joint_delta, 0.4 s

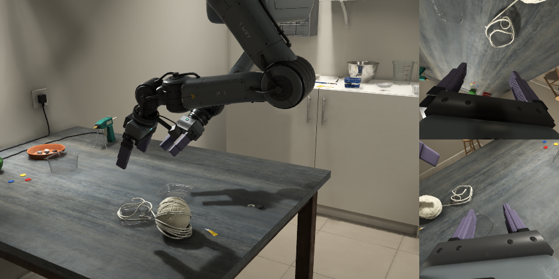R joints 37 43 -106 103 11 -16 -137, 329 -19 145, 37 69 -62, 88 -47 0, 60. L joints -42 -8 -3 128 3 -58 3, 292 197 193, 47 -7 -88, -14 98 -16, 94. Torso joints 609. Base. Camera -529 1090 592, 51 -81 -29, -85 -53 -2

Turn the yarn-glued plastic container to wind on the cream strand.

R501500500501499499500500 L458527509518434594575500 T499
